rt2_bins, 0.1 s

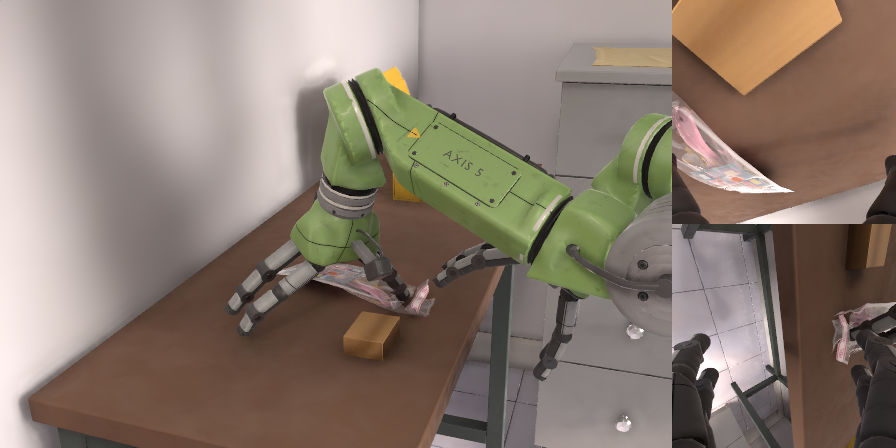R 489 107 783, 60 16 -79, 76 20 62, 126, tips 19 -74 146, 18 73 146, -18 74 147, -18 -74 147. L 654 226 789, 33 -4 -94, 32 95 7, 126, tips 18 101 127, 18 -103 128, -18 -103 128, -18 100 130. Base. Camera 138 773 1175, 62 -70 -35, -76 -65 -3

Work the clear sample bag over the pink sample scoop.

0 129 128 126 128 128 130 0 128 128 128 128 128 128 128 128 128 128 128 128 128 128 128 128 128 128 0 128 128 128 128 129 128 128 128 128 128 128 128 128 128 128
